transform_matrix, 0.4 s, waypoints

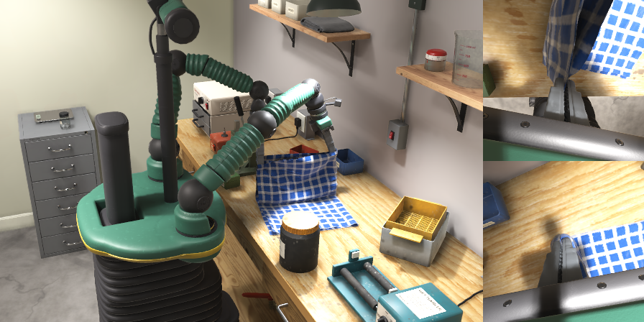R 668 31 1109, 38 -7 -92, -17 -99 0, 2. L 393 77 1083, -3 -14 -99, -16 -98 15, 3. Base. Camera -355 -1656 1964, 33 84 -42, 93 -36 0
right matrix: 0.910 -0.166 0.379 0.668 -0.153 -0.986 -0.065 0.031 0.384 0.001 -0.923 1.109; gripper: 0.002
left matrix: 0.987 -0.160 -0.025 0.393 -0.162 -0.976 -0.144 0.077 -0.001 0.147 -0.989 1.083; gripper: 0.003
base: 0.000 0.000 0.000

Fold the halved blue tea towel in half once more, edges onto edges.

right matrix: 0.959 -0.162 0.231 0.663 -0.158 -0.987 -0.039 -0.022 0.235 0.001 -0.972 1.068; gripper: 0.001
left matrix: 0.987 -0.162 -0.019 0.385 -0.163 -0.982 -0.092 0.025 -0.003 0.094 -0.996 1.043
